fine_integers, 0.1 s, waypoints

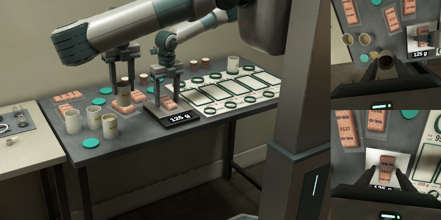R 415 228 50, 0 1 -100, 2 -100 -1, 76. L 362 438 176, 0 0 -100, 0 -100 0, 54. Base. Camera -828 911 761, 78 -42 -47, -48 -88 -1
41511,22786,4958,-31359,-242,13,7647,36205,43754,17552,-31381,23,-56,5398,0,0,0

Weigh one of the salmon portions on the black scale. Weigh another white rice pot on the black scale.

41520,22828,7993,-31346,-174,47,7647,36256,43733,17598,-31418,-50,-16,4604,-29,-8,2
